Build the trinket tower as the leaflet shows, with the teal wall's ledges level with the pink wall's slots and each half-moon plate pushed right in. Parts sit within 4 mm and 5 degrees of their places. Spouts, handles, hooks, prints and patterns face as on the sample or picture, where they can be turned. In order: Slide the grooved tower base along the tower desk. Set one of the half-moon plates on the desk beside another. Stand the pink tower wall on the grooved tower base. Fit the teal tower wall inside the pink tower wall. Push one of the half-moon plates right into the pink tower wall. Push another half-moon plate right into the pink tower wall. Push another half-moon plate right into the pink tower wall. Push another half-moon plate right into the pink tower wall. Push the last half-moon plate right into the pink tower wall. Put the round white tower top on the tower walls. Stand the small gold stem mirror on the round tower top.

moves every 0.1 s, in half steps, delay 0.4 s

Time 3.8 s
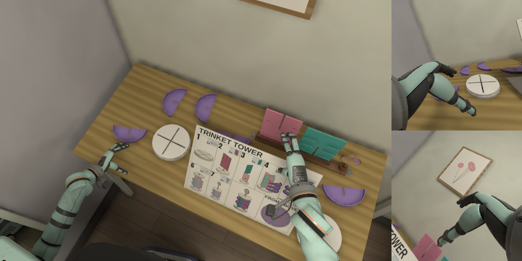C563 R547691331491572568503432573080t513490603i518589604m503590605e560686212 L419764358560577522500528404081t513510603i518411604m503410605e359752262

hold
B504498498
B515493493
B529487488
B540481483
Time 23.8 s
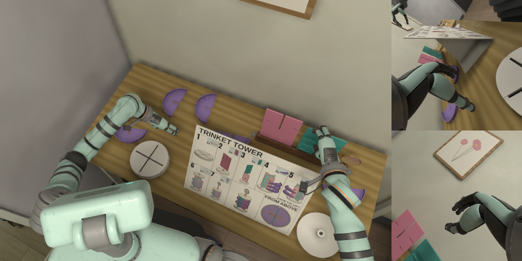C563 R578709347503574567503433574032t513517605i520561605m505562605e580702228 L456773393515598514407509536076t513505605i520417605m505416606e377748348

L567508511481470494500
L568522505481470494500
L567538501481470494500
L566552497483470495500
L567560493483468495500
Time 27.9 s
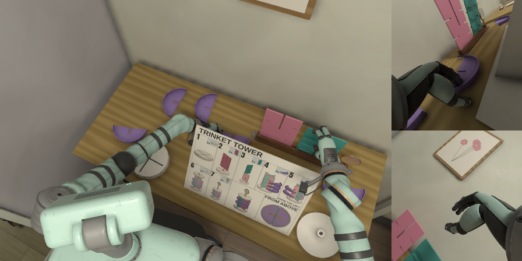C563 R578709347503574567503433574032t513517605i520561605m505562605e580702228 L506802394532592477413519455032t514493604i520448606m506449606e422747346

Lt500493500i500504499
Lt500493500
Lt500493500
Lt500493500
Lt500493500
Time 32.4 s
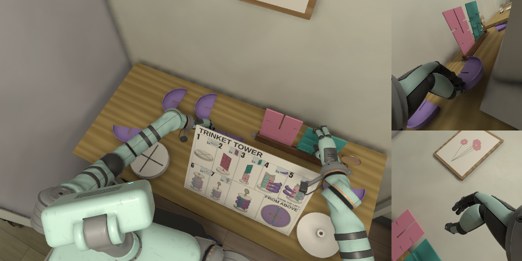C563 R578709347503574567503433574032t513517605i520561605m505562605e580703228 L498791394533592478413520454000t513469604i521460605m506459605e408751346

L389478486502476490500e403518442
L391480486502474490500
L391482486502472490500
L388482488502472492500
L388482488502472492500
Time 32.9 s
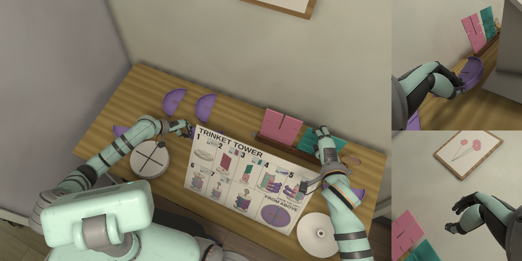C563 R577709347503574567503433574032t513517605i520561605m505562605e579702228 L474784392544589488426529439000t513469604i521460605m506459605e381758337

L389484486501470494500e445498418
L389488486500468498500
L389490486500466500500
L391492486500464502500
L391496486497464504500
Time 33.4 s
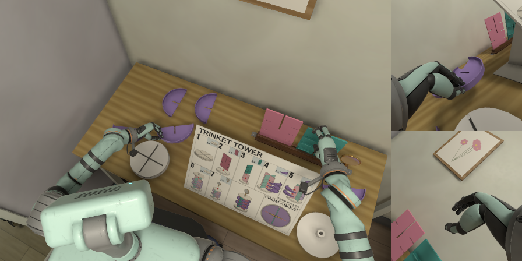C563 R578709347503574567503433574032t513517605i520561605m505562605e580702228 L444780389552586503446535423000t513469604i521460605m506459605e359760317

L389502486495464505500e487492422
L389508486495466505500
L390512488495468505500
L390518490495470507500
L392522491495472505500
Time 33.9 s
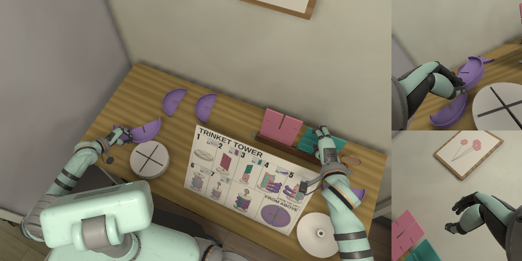C563 R577709347503574567503433574032t513517605i520561605m505562605e580702228 L415777385548586518473534410000t513469604i521460605m506459605e348758295

L392528491497476505500
L394536491497478505500
L408548492495482503500
L426556493498486502500
L452556497500490502500e507508495
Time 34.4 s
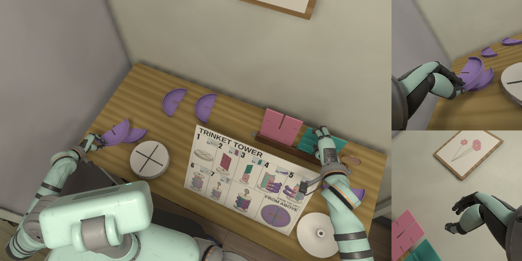C563 R577709347503574567503433574032t513517605i520561605m505562605e580702228 L385781382538589526498529404000t513469604i521460605m506459605e344753280

L476554497e512514500
L492542498
L498526500
L500514500
hold
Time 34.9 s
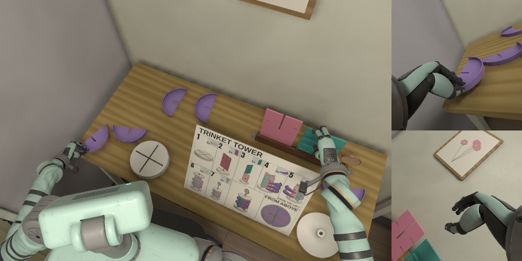C563 R577709347503574567503433574032t513517605i520561605m505562605e580702228 L363795381532590529511526404000t513469604i521460605m506459605e342750275

hold
hold
hold
hold
L500498500
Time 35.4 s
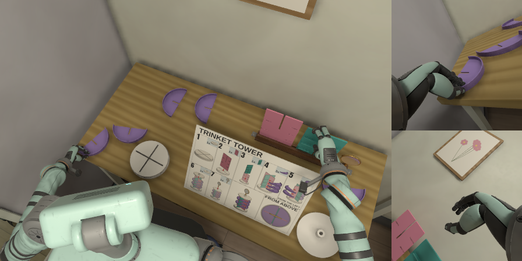C563 R577709347503574567503433574032t513517605i520561605m505562605e580702228 L362802381531591529512526404000t513469604i521460605m506459605e343751276

L502498500
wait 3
Lt503485494i497507497m498507496
Lt501500500i500501500m500501500
Lt500501500i500499500m500499500
Lt500501500i500498501m501498500
Lt500501499i500498500m500498499
Lt500502499i500497500m500497499
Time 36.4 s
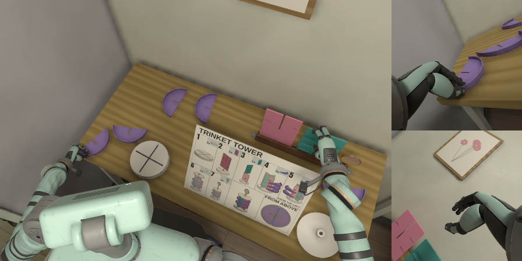C563 R577709347503574567503433574032t513517605i520561605m505562605e580702228 L362802381531591529512526404000t512470604i521460605m505458605e343751276

Lt500508500i499488500m500489500
Lt500512500i499484500m500485500
Lt500509501
Lt500503500
Lt500499500
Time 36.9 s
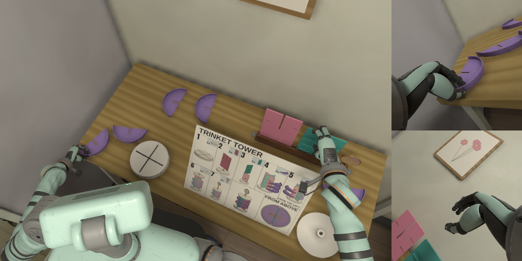C563 R577709347503574567503433574032t513517605i520561605m505562605e580702228 L362802381531591529512526404005t513473604i521456605m506455605e343751276

Lt500498500m499500500
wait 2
L500496500
hold
L498486500
L498468500
L502452500
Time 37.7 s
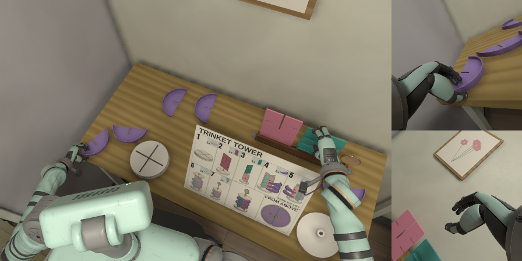C563 R577709347503574567503433574032t513517605i520561605m505562605e580702228 L362802381531591529512526404026t513480604i520441605m505441605e343751276

L504440501
L518430500506506501500
L539420498513514505500
L560420498519518506500
L578430495523522507500
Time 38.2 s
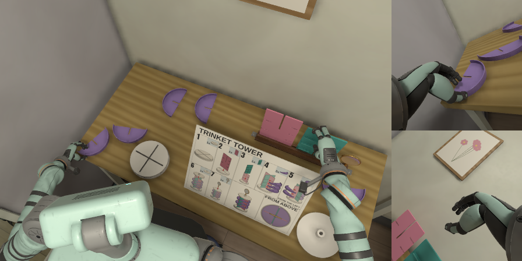C563 R577709347503574567503433574032t513517605i520561605m505562605e580702228 L362796381531591529512526404026t513480604i520441605m505441605e342750275

L591442494527526509500
L599452493529526510500
L601464494527526509500e533532507
L601472494527526509500
L599476493525526509500
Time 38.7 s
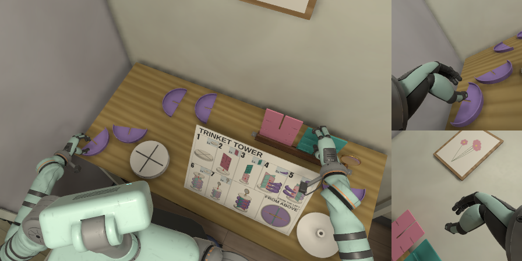C563 R577709347503574567503433574032t513517605i520561605m505562605e580702228 L375777380531588537498539408026t513480604i520441605m505441605e342749273

L593478494525526509500
L578482495521522506500
L558488497515516505500
L535492499509512504500
L514496501
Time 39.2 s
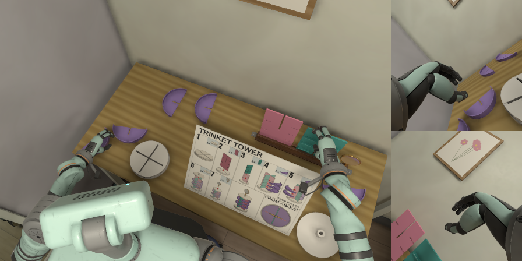C563 R578709347503574567503433574032t513517605i520561605m505562605e580702228 L403767379532580550472559424026t513480604i520441605m505441605e350757275

hold
L498498500500500498500
hold
hold
hold
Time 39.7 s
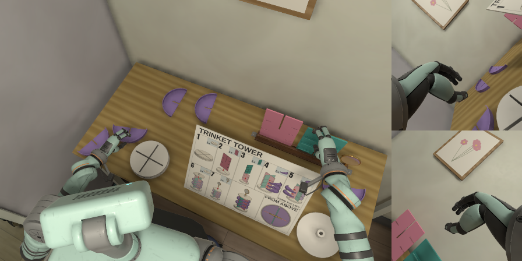C563 R578709347503574567503433574032t513517605i520561605m505562605e580702228 L417764379536575556460566437026t513480604i520441605m505441605e353760279

hold
hold
L496498499
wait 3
B499503502
B496514508
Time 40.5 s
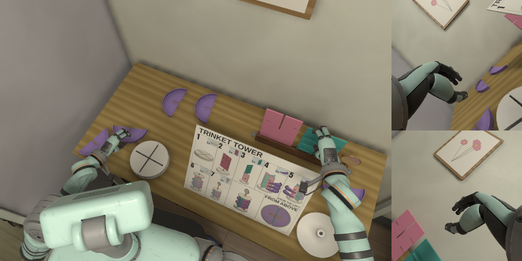C563 R578709347503574567503433574032t513517605i520561605m505562605e580702228 L417764379536574556460567437026t513480604i520441605m505441605e352760279

B492528516
B488541523
B484549528
B483553530
B483553529
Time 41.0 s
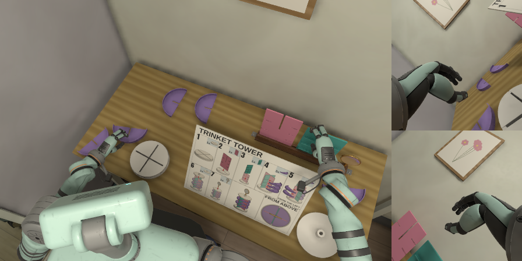C563 R574710349501574567503433574032t513517605i520561605m505562605e577702230 L413764378535575557461566436026t513480604i520441605m505441605e350759278

B485547526
B488537521
B493524514
B497510506
hold
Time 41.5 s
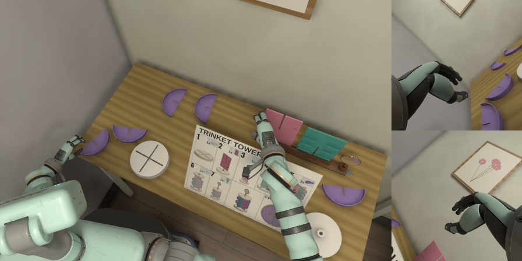C563 R533708361495574567494433574032t513517605i520561605m505562605e553702242 L369764372530574560469567433026t513480604i520441605m505441605e322759267

hold
hold
hold
hold
hold
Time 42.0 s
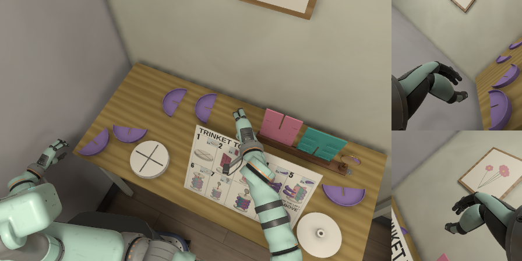C563 R522709364493574566492433574032t513517605i520561605m505562605e542702247 L358764369527574561471567432026t513480604i520441605m505441605e311760261

hold
hold
hold
E498500
E483498
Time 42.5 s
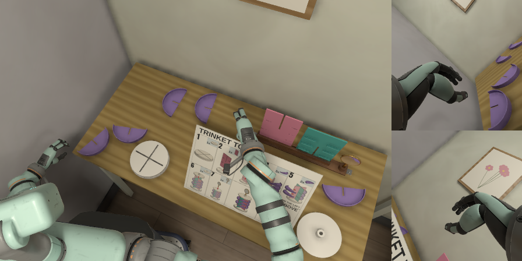C563 R522709364493574566491433574032t513517605i520562605m505562605e543702247 L358764370527574561471567432026t513480604i520441605m505441605e310759261

E456495
E422491
E391488
E370486
E362486
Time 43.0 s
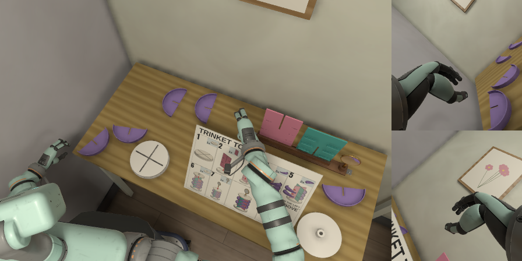C563 R522709364492574566492433574032t513517605i520561605m505562605e543702247 L358764370527574561471567432026t513480604i520441605m505441605e310759261

E369487
E391489
E423492
hold
hold
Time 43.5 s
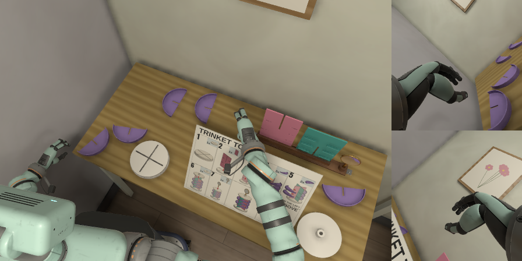C563 R522709364492574566492433574032t513517605i520562605m505562605e543702247 L358764370527574561471567432026t513480604i520441605m505441605e310759261

hold
hold
hold
hold
hold
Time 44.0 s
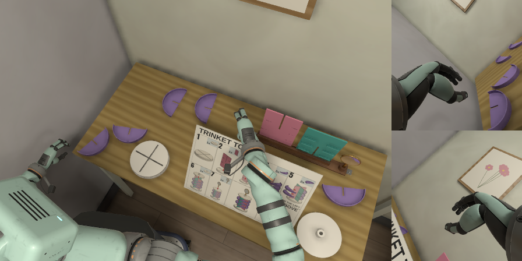C563 R522709364492574566492433574032t513517605i520561605m505562605e543702247 L358764370527574561471567432026t513480604i520441605m505441605e310759261

R519498506495504504500
R545498514490508507500
R567500520487510512500
R584502525484514515500
R595506526482516516500
R599508526482516519500
R600514520484518522500
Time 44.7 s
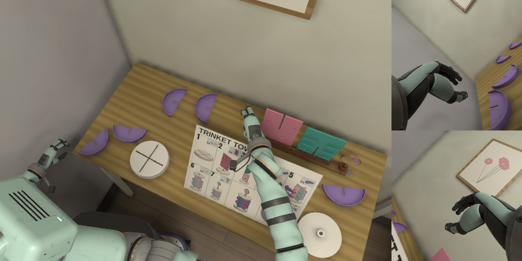C563 R529709365492577563497437577032t513517605i520562605m505562605e543698248 L358764370527574561471567432026t513480604i520441605m505441605e310759261

R598520517485518524500
R588532514484516525500
R574542515484516525500
R566550521481516524500
R558552527478516524500
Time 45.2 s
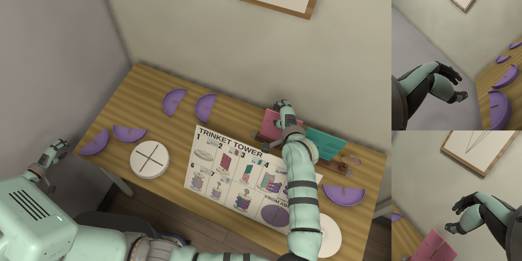C563 R555713372484584551520452585032t513517605i520562605m505562605e544689257 L358764370527574561471567432026t513480604i520441605m505441605e310759261

R548558534477516522500
R540566537477514520500
R522572539481510514500
R505574536484508509500
R493560528489506506500
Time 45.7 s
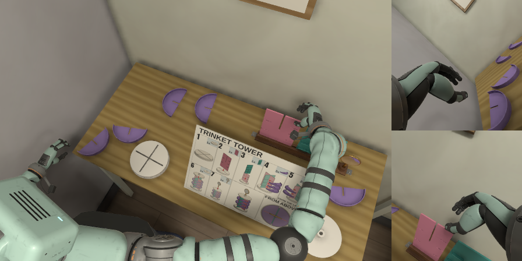C563 R574726377470587539541474588032t513517605i520562605m505562605e544700273 L359764370527574561471567432026t513480604i520441605m505441605e310759261

R486540518
R489520508
R494506502
hold
hold
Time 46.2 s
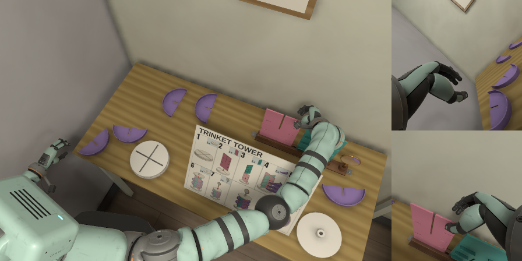C563 R578745385462587530550492586032t513517605i520562605m505562605e539708294 L358764370527575561471567431026t513480604i520441605m505441605e310759261

hold
R490508503t500504500i500498500m500497500
R484520505t500506500i500496500m500495500
R482524506i500496500m500494500
R482526509t500505500i500496500m500494500
R482526509499500498500t500505500i500496500m500494500
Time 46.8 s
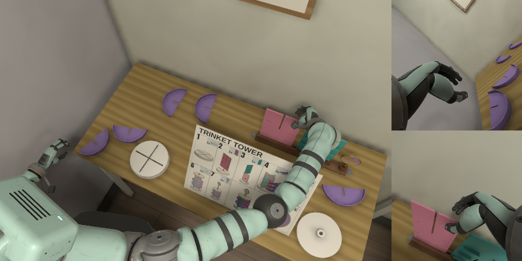C563 R578747386463588530550492586032t513517605i520562605m505562605e538710296 L358764370527575561471567432026t513480604i520441605m505441605e310759261

R485522506i500496500m500494500
R491510502t500505500i500496500m500494500
Rt500505500i500496500m500494500
Rt500505500i500495500m500494500
Rt500505500i500495500m500494500
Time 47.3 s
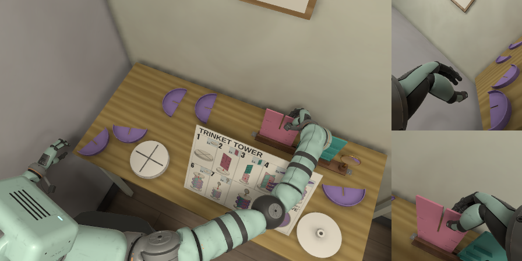C563 R574755389463588529550492586018t513524605i520556605m505554606e537714296 L358764370527575561471567432026t513480604i520441605m505441605e310759261

R497496500t500505500i500495500m500495500
Rt500501499i500495500m500499499
Ri500495500
Rt500500499i500495500
Rt501514496i499496498m499492497
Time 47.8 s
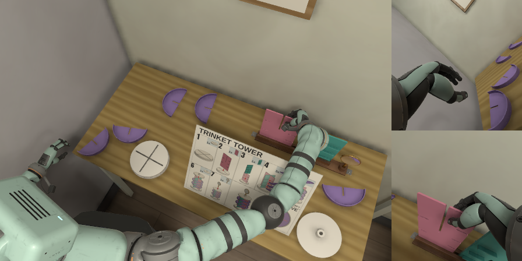C563 R573756389463588529550492586005t513530605i520550605m505546606e537715296 L358764370527574561471567432026t513480604i520441605m505441605e310759261

Rt503525490i498492495m499488494
Rt504533484i497488493m499484492
Rm498484491
Rt505530485
Ri494487493
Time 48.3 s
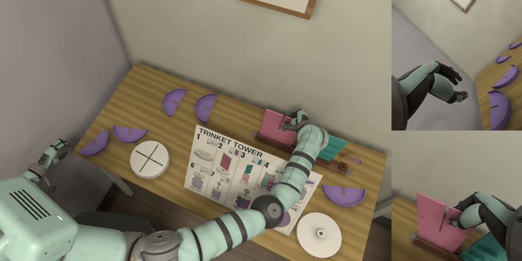C563 R573757389463588529550492586001t513530605i520544606m505545605e536715296 L358764370527575561471567432026t513480604i520441605m505441605e310759261

Rt504530484
hold
hold
Rt503530484
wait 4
R498476497
R498456497
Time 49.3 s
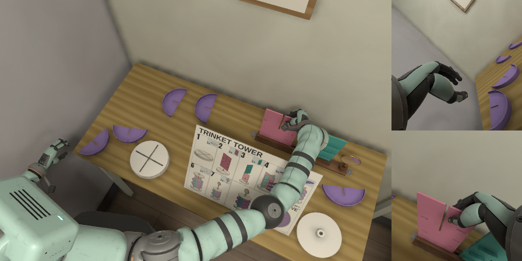C563 R573757389463588529550492586000t514533605i523544604m506544606e536715296 L358764370527575561471567432026t513480604i520441605m505441605e310759261

R498446497
R493442498
R479442498502498499500
R457446500503496498500
R433450500506494498500
R412454499508494497500
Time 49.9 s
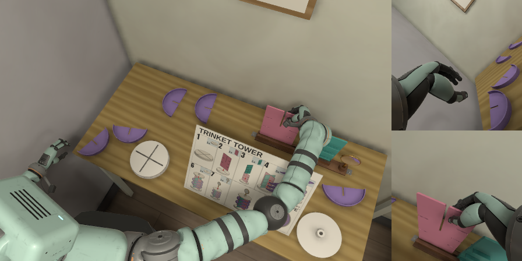C563 R573749389463588529550492586000t513533605i522544604m506544606e538711295 L359764370527575561471567432026t513480604i520441605m505441605e310759261

R397462499508494497500e514464459
R393470500508492497500
R392474503509492496500
R394476505509492496500
R394478505509492496500
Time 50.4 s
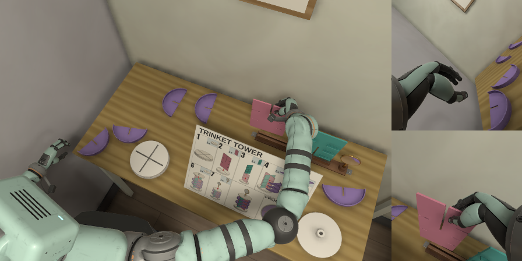C563 R557736390465588531546487588000t513533605i522544604m506544606e542705285 L359764370527575561471567432026t513480604i520441605m505441605e310759261

R392480506512494496500
R393482507512494496500
R392484509514494495500
R393490510514498495500
R394496512514502495500
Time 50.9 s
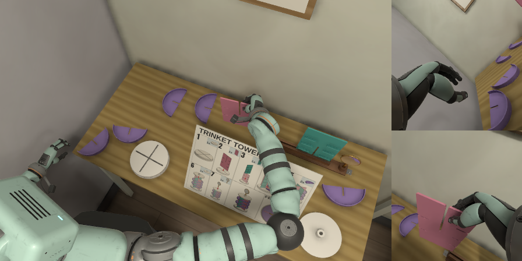C563 R528731392468587536540478589000t513533605i522544604m506544606e543699281 L358764370527575561471567431026t513480604i520441605m505441605e310760261

R396504501508504497500
R396510488503506500500
R398514477498508501500
R400516470494508502500
R402516466490508503500
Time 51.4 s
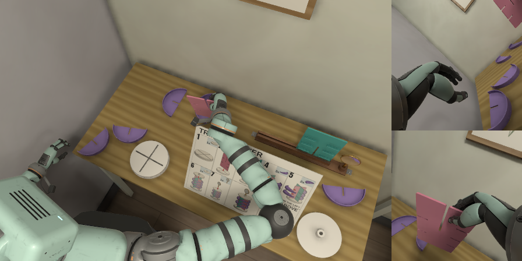C563 R499730395472584546537466586000t513533605i522544604m506544606e541708289 L358764370527575561471567431026t513480604i520441605m505441605e310760261

R402518463487508502500
R402518463487508502500
R405518464488508504500
R407518462487508502500
R406518461487506502500
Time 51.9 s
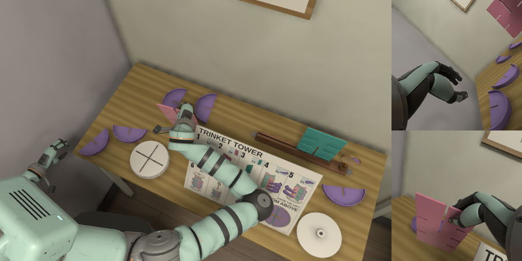C563 R472735388474586543544471585000t513533605i522544604m506544606e531721302 L358764370527575561471567431026t513480604i520441605m505441605e310760261

R408520461487506502500e416534545
R418520464487506502500e419532536
R438516471490506503500e434528522
R460512480494504502500
R482506489
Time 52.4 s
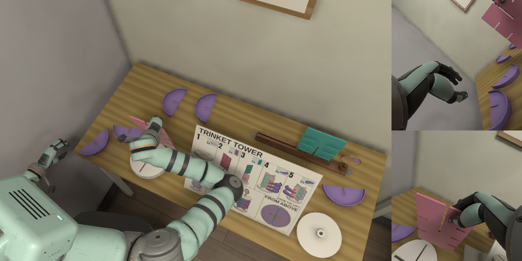C563 R445742378474590534551482584000t513533605i522544604m506544606e512732318 L358764370527575561471567431026t513480604i520441605m505441605e310760261

R496500495
hold
R500496497
R500496497
hold
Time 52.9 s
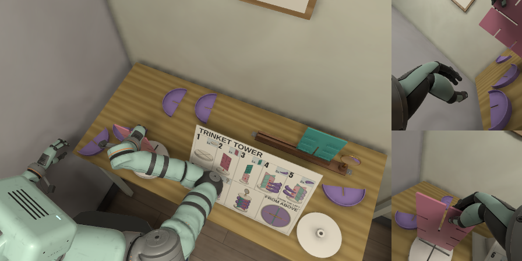C563 R432746373474592529554489583000t513533605i522544604m506544606e497739323 L358764370527574561471567431026t513480604i520441605m505441605e310760261

hold
hold
R505496496
hold
hold
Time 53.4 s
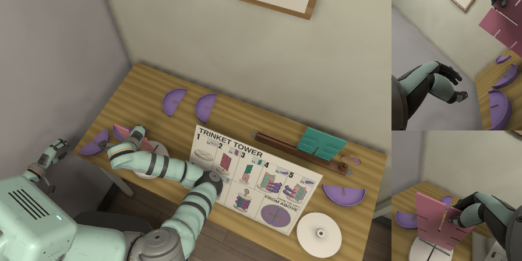C563 R432746373474592529554489583000t513533605i522544604m506544606e497739323 L358764370527574561471567432026t513480604i520441605m505441605e310760261

hold
R503500498497504500500
R504504499496508498500
R504508499496508498500
R503510498496506498500
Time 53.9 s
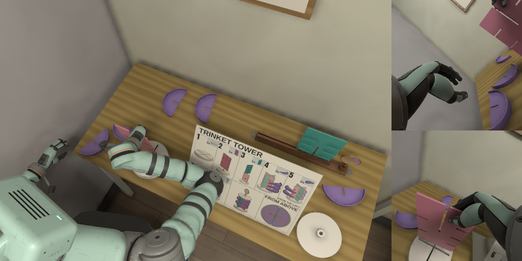C563 R433746373474592529554489583000t513533605i522544604m506544606e498739323 L358764370527574561471567432026t513480604i520441605m505441605e310760261

R500506497
hold
R502496499500500500500
hold
hold
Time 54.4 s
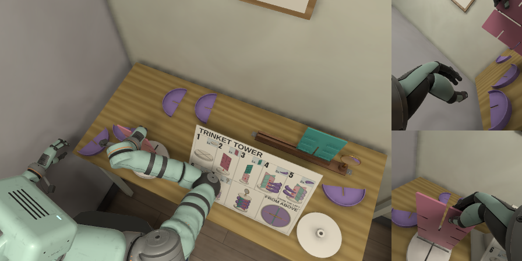C563 R433749373477594527558491581000t513533605i522544604m506544606e495741323 L358764370527574561471567431026t513480604i520441605m505441605e310760261

R502496496
hold
R500496497498500501500
hold
R500496497498500501500
